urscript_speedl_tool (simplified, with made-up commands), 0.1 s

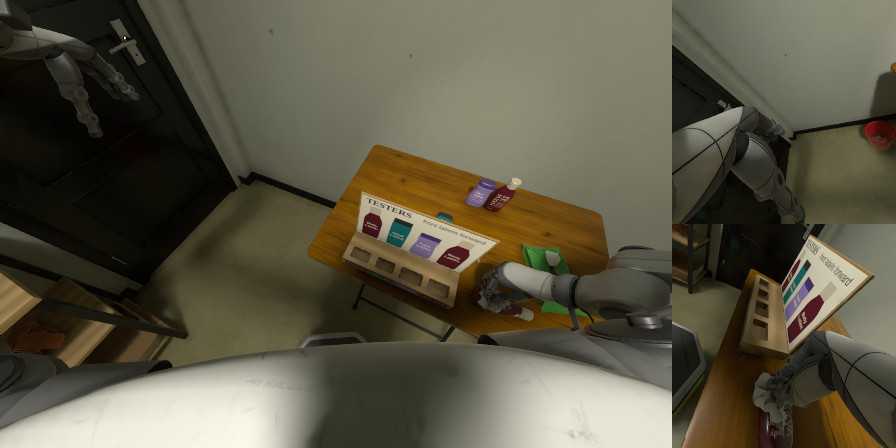R 403 588 167, -1 100 -2, -63 1 77, 0, tips 17 41 135, 25 54 136, 6 52 136, -11 51 132. L -421 238 413, 0 100 0, 7 0 -100, 104, tips 9 10 133, 25 -112 135, 6 -113 135, -11 -113 131. Base. Camera 637, 0 84 55, 100 0 0

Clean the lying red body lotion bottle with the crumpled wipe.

right: speedl(in_tool([-0.044, -0.107, 0.001, 0.00, 0.00, 0.00]), a=5)
right: rq_move(255)
right: set_thumb([0.000, 0.000, 0.000])
right: set_index([0.000, 0.000, 0.000])
right: set_middle([0.000, 0.000, 0.000])
right: set_ring([0.000, 0.000, 0.000])
left: speedl(in_tool([0.000, 0.000, 0.000, 0.00, 0.00, 0.00]), a=5)
left: rq_move(0)
left: set_thumb([0.000, 0.000, 0.000])
left: set_index([0.000, 0.000, 0.000])
left: set_middle([0.000, 0.000, 0.000])
left: set_ring([0.000, 0.000, 0.000])
set_base([0.000, 0.000, 0.00])
